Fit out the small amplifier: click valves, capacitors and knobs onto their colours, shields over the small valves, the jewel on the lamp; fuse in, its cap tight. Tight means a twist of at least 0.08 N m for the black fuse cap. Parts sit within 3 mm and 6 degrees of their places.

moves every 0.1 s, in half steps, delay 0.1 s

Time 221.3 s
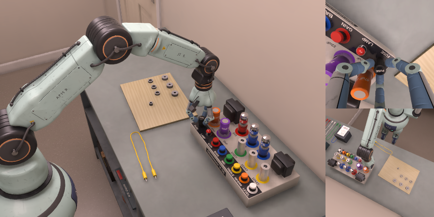C541 R529714485499600498439501579027t500479646i519510647m481511647e463608450

R501500501500404500500t500504501i495498500m505497500
R500500500500430500500
R500500500500458500500t500504501i495497500m505497500
Rt500502499i497498498m504498498
R501500499500502500500t500505497i493495496m509496495
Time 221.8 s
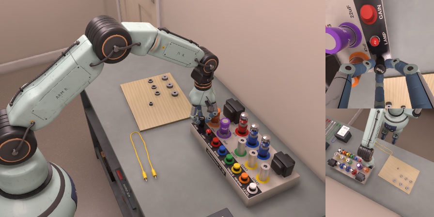C541 R529714486501600498404501527022t500482647i516510648m483509648e462608451

R501500499500536500500t500509495i488492493m513494493
R500500500500566500500t500510495i487491493m515493492
R499500499500580500500
R499498499500582500500m514492493
R499498499500584500500i486493493
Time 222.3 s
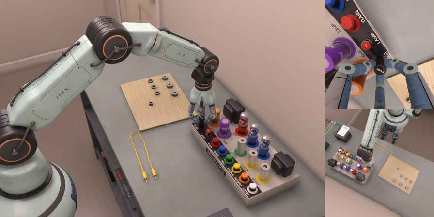C541 R529714486500600498433501574020t500483646i516509647m484509647e463608451

R499498499500578500500t500507497i490495495m510494495
R499498499500550500500t500502499i496498498m504498498
Rt500499500i501500500m499501500
R499498499500494500500t500497500i503501500m498502500
R500500500500476500500t500497500i503501500m498502500
